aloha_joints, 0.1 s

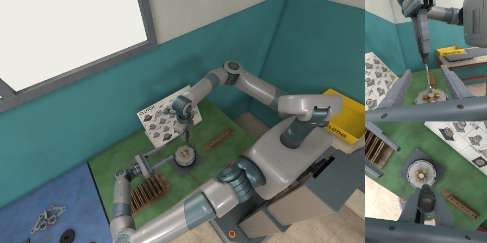R joints 103 -13 -84 90 102 -93 -104, 427 223 269, 0 0 -100, 46 -89 0, 29. L joints 41 84 -63 101 -6 76 -111, 430 348 231, -5 -100 -3, -100 5 0, 70. Torso joints 713. Base. Camera -1 473 1065, 53 -30 -80, -57 -82 -8
[0.715, 1.471, -1.092, 1.757, -0.099, 1.326, -1.930, 0.55, 1.798, -0.221, -1.465, 1.569, 1.787, -1.628, -1.817, 0.23, 0.713, 0.000, 0.000, 0.000]

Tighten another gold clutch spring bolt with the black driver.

[0.715, 1.471, -1.092, 1.757, -0.099, 1.326, -1.930, 0.55, 1.804, -0.221, -1.471, 1.568, 1.795, -1.622, -1.723, 0.00, 0.713, 0.000, 0.000, 0.000]
